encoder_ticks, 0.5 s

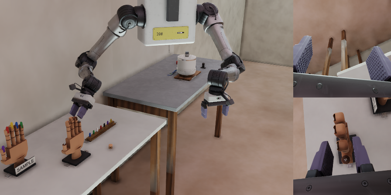R joints -29 36 17 116 0 -61 57, 341 -560 1016, 52 -53 -66, -70 -71 1, 36. L joints 48 9 -51 74 41 -101 45, 576 53 1051, 0 0 -100, 0 -100 0, 94. Torso joints 562. Camera 1875 -636 1719, -89 25 -38, 27 96 0
1723,2458,2242,3366,2050,1349,2692,36,2594,2146,1473,2885,2509,898,2557,94,562

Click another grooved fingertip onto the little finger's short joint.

1707,2354,2341,3408,2078,1307,2803,36,2595,2145,1473,2885,2509,898,2556,94,562
